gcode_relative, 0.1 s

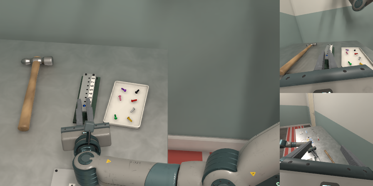R 639 -360 1310, 55 72 -43, 77 -63 -7, 128. L 676 -128 850, 5 -99 -13, -100 -6 4, 14. Camera 634 815 1839, -9 -70 -71, -100 9 4

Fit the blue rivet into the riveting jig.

T2 G91 G1 X-2.0 Y-0.6 Z0.6
